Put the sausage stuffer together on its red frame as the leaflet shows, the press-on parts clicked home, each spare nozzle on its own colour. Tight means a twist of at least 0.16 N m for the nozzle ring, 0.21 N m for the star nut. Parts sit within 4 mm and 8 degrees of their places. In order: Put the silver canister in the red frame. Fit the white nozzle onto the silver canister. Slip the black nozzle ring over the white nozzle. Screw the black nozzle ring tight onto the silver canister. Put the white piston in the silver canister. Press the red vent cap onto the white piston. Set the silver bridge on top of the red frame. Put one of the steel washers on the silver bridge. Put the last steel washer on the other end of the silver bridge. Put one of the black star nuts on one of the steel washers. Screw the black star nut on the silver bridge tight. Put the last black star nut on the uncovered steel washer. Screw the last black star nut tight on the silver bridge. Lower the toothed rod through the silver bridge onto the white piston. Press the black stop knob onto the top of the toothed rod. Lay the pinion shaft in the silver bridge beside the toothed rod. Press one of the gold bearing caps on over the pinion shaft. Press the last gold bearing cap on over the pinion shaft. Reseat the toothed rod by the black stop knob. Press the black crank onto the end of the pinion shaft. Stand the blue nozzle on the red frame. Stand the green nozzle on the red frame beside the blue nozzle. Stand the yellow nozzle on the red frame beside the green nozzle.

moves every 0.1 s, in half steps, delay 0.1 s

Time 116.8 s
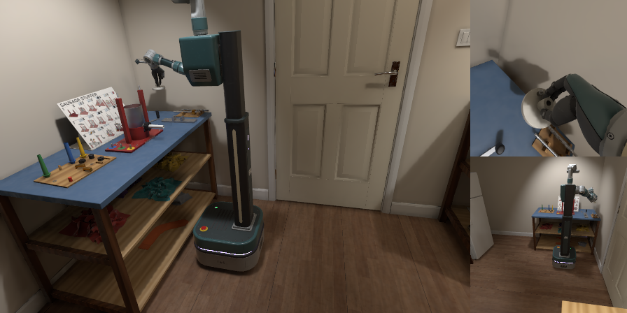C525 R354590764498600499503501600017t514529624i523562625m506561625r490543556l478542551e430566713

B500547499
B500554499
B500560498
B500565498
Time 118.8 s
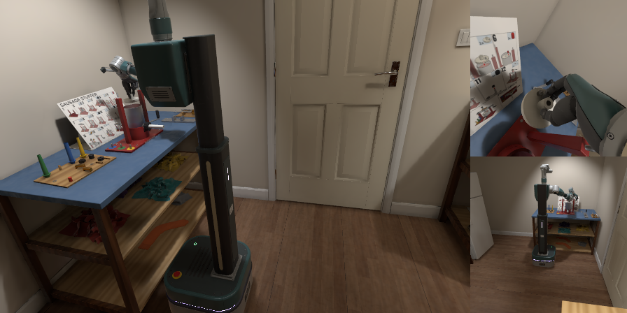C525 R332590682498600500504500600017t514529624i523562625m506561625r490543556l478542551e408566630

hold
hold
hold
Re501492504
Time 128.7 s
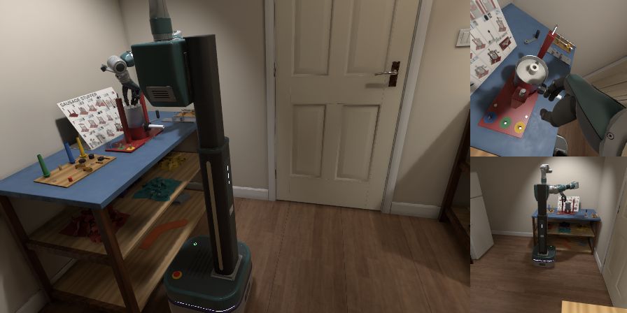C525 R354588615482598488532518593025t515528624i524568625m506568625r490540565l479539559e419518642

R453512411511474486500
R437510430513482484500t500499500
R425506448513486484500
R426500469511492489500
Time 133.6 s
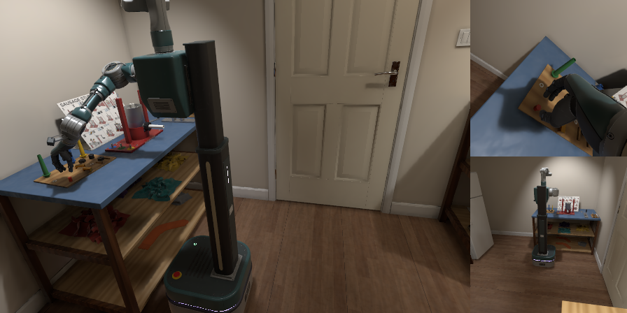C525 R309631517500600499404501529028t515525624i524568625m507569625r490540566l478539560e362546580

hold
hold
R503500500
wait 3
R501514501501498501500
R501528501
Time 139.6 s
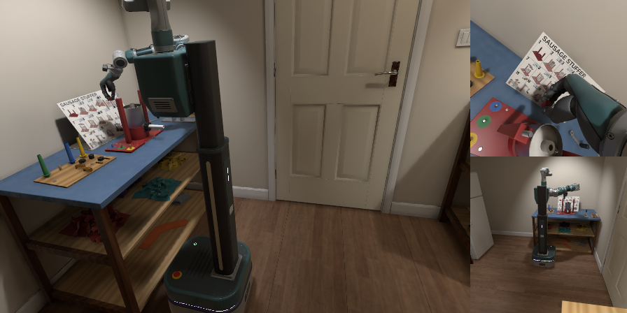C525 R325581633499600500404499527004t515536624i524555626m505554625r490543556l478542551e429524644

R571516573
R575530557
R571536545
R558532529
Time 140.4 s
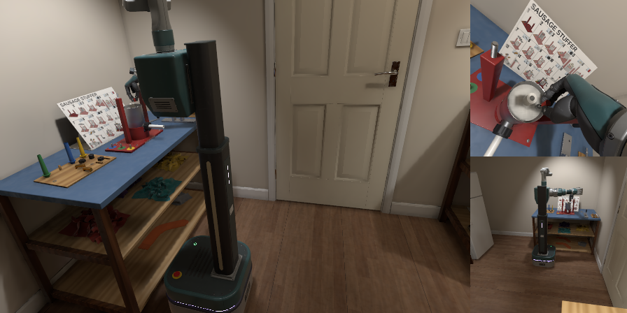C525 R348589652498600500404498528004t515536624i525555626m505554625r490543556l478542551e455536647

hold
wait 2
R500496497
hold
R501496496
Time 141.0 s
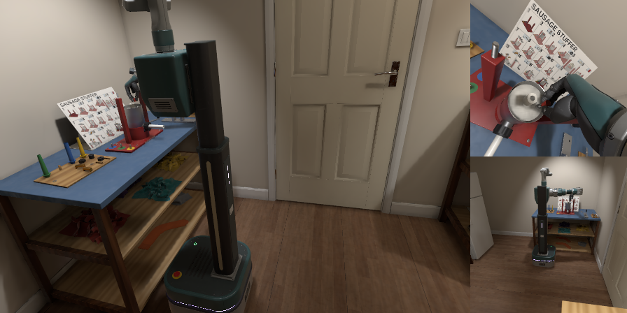C525 R348589652499600500404499528004t515536624i525555626m505554625r490543556l478542551e455536647

hold
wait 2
R501500499497500500500
R501502499494500503500i496485494
R501504499490502504500
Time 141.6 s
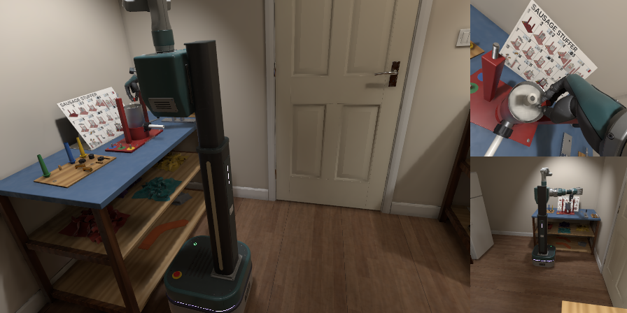C525 R348589652499600499404499528004t515536624i525555626m505554625r490543556l478542551e455536647

R503504500489502506500
R501504501493500504500
R501506499t506518493i493484493
R501510496
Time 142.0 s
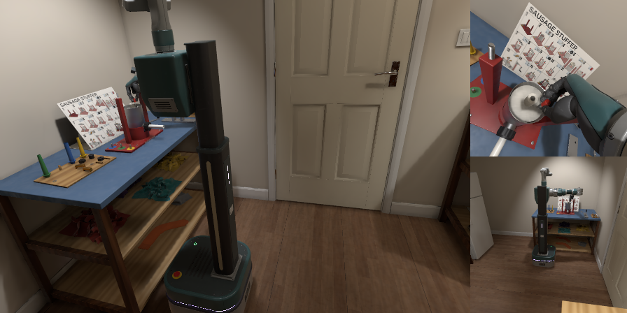C525 R348590652495600493404497528001t514537623i527554626m505553624r490543556l478542551e456536646

R501512496
R501510499t503512496i499486495m501500500
R501510499t499512496i500486495m501503501
R503510497t497513496i499483494
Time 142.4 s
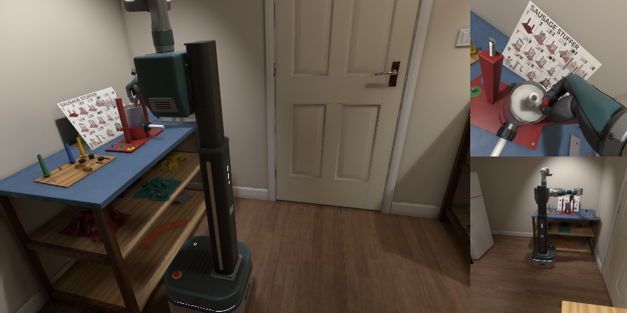C525 R348593652495600493404497528002t519536624i522558627m505549623r490543556l478542551e456537647

R503512497t499515495i496482492m501500500
R501512499t501516494i495482492m500497499
R501512499t504518493i494483492m500495498
R503512497t505519493i495484493
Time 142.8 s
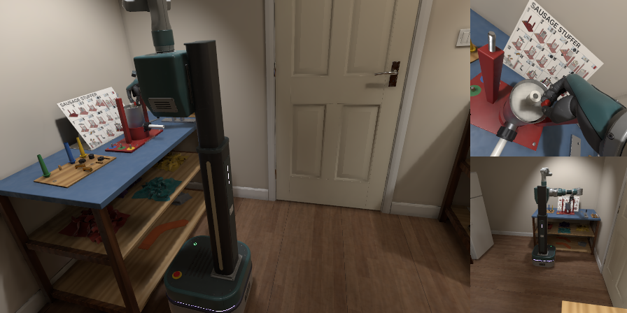C525 R347595652495600493404497528002t514537624i525555626m506553624r490543556l478542551e456537647

R503516497i496484493
R503518497t503519493m500497499
R501500499500500500500
R501498499499500499500
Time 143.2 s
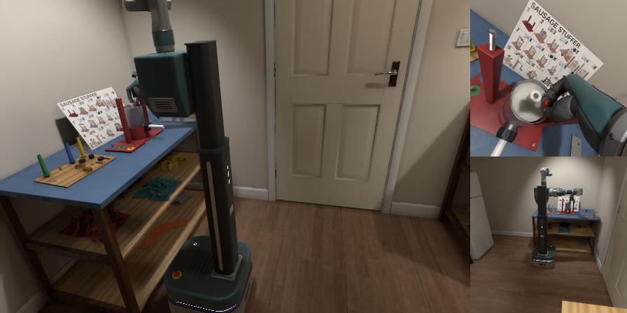C525 R347595652494600494404496528003t515536624i524556626m506551623r490543556l478542551e455537647

R501500499
hold
hold
hold
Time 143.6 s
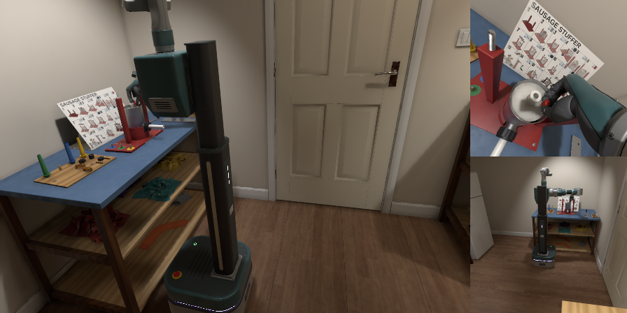C525 R347595652495600493404497528003t515536624i523556626m505551624r490543556l478542551e455537647

R503498497
R503494497
hold
hold
hold
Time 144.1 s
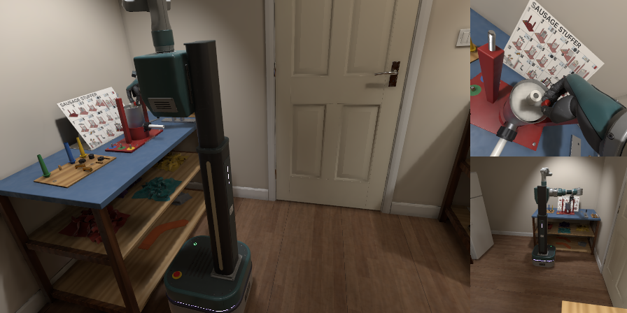C525 R347595652496600493404498528003t515536624i523557626m505551624r490543556l478542551e456537647

R503498497
R501500499t502519493m501499499
hold
hold
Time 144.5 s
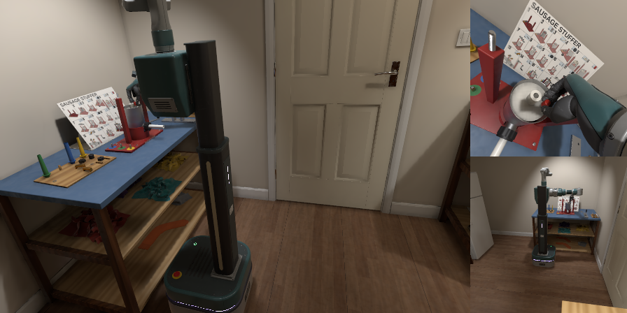C525 R347595652495600493404497528003t515536624i523557626m505551624r490543556l478542551e456537647

hold
Rt500509497i499491497m500499500
Rt500499500i500499500m500499500
Ri499501500m500501500
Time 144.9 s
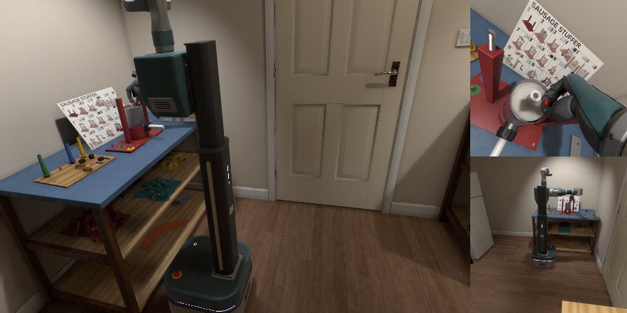C525 R347595652495600493404497528003t515536624i524557626m506552624r490543556l478542551e456537647

Rt500499500i499502500m500502500
Rt500499500i499502500m500503500
Rt500498499i499502499m500504500
Rt500491500i500509499m500514501r500498504l500499503
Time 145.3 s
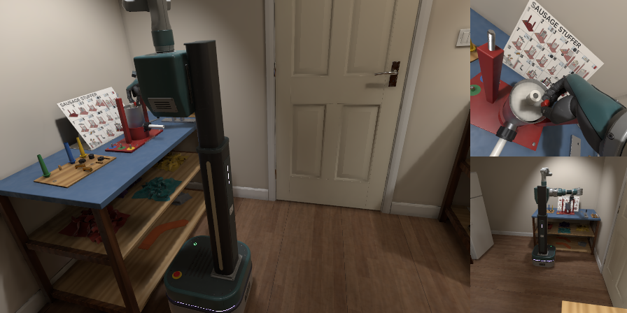C525 R347595652495600493404497528008t515533624i523560627m505553624r490543556l478542551e456537647

Rt500492500i500509498m501516501l500498504
Rt500495500i501505499m501510501r500498507l500498508
Rt500500501r500500504
R501494499t500501500i500498500r500500504l501499505
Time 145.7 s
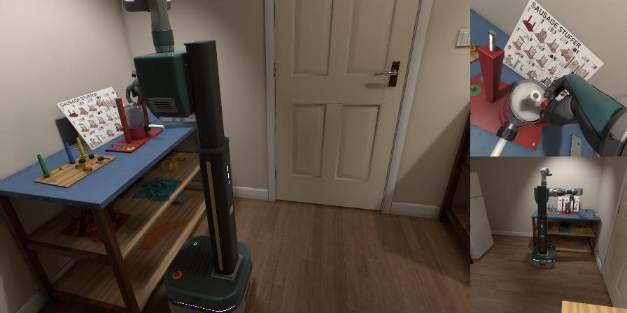C525 R348595652495600493404497528026t515526624i523568625m506566624r490541562l478539557e456537647

R503484497m500502501l501500506
R501474496m500501501r500500502
R501468496m500499500
R501474496r500499501
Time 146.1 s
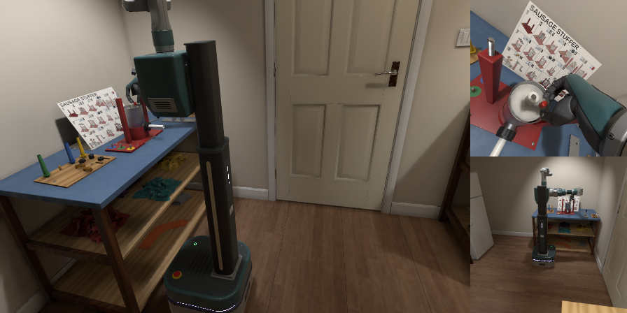C525 R348591652495600493404497528025t515527624i523566625m506568625r490541565l479539563e456537646

Rr500499501l500499498
Rl500499497
Rl500500498
Rl500500498
R504488501504502501500t500493500i501507500m500507500
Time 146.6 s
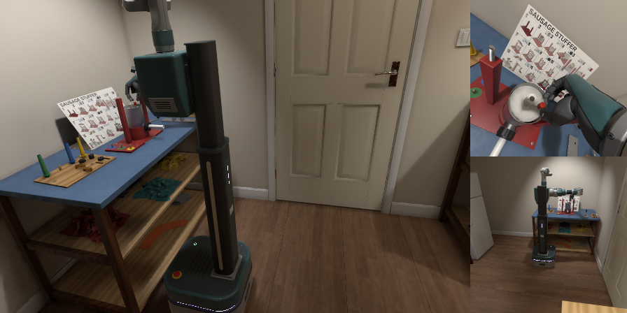C525 R348589652495600493404497528024t515527624i523566625m506567625r490540566l479538561e456537646

R509468511511502503500t500488500i501513500m500512500l500500499
R507442515516502501500t500483500i500517500m500516500
R500418511516502501500t500482500i500517500m500517500
R497408511511502503500t500482500i500517500m500518500
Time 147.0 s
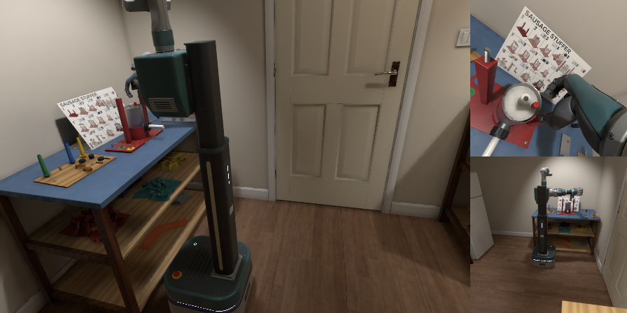C525 R349583655494600499404494529047t515516624i524578625m507578625r490540566l478538560e458537646

R503416520507500501500t500482500i500517500m500518500
R520438534501500501500
R537466551499500501500
R554494565496498501500
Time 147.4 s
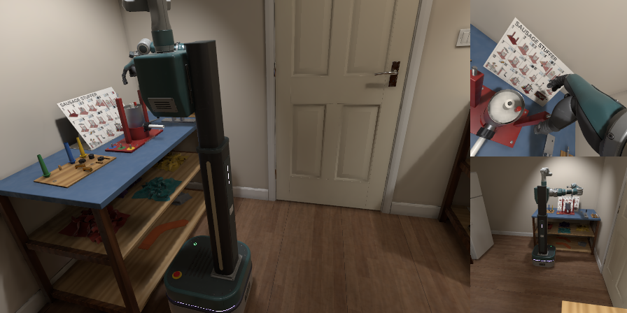C525 R350566660492600505405491529092t515494624i524600625m507600625r490540566l478538560e458535646

R566518573494498500500
R571534576493498499500
R570542574493498499500
R569546573494498497500
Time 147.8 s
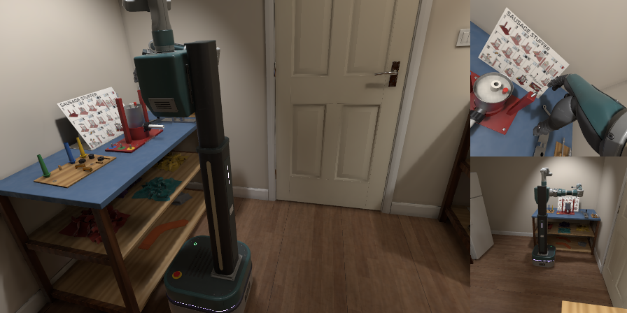C525 R362569675492600501404492528094t515492624i524601625m507601625r490540566l478538560e466539645

R567548574496500496500
R564550572
R557552567499500496500
R544550555500500494500
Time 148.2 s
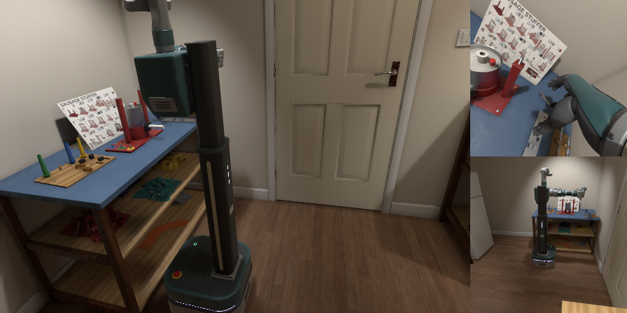C525 R376579692494600497404495528094t515492624i524601625m507601625r490540566l478538560e471541643

R529544539503502494500
R517528522
R509512506
R503500497
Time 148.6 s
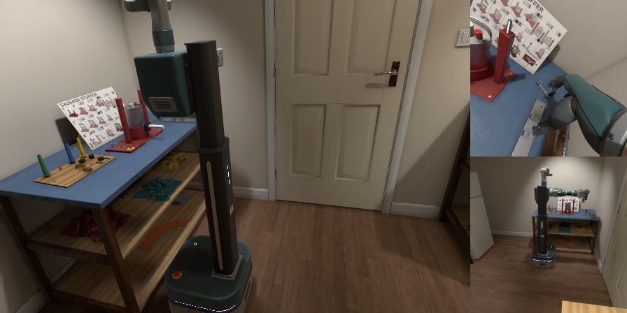C525 R383589701497600498404498529094t515492624i524601625m507601625r490540566l478538560e470541643

hold
hold
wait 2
R501506496e496508501
R501520496e496522501
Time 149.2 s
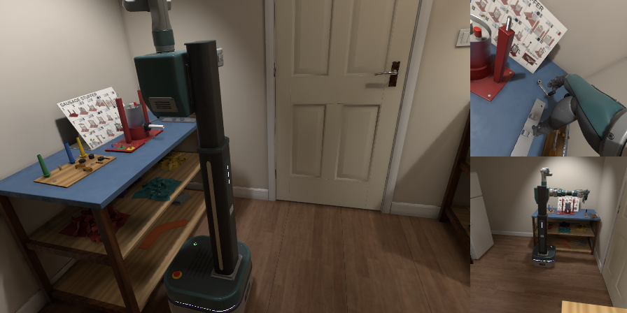C525 R383589702497600498404498529094t515492624i524601625m507601625r490540566l478538560e470541643

R503536497e496536501
R501548499e496542501
R500550497e496544501
R501546496e496544501
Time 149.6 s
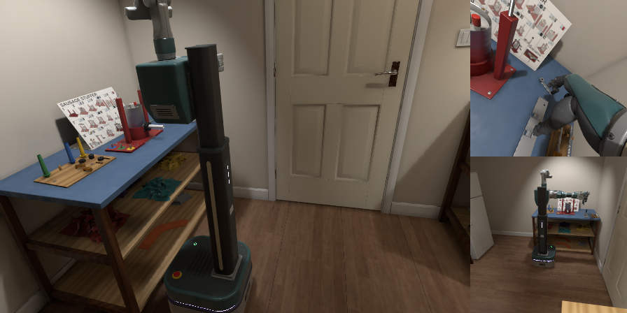C525 R383598702497600498404498529094t515492624i524601625m507601625r490540566l478538560e470548643

R501542496e497542500
R501540496e497540500
R501538496e497540500
R501538496e497540500
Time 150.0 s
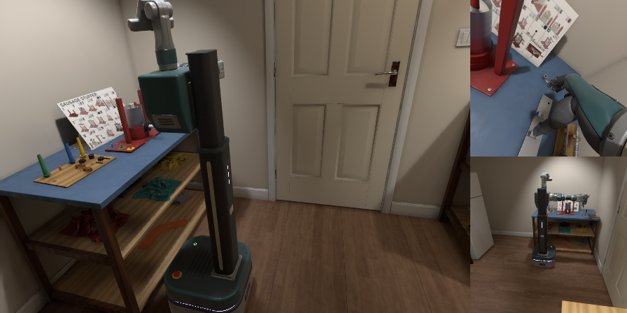C525 R383608702497600498404498529094t515492624i524601625m507601625r490540566l478538560e470557644

R503536497e497540500
R503524497e497538500
Re497522500
hold
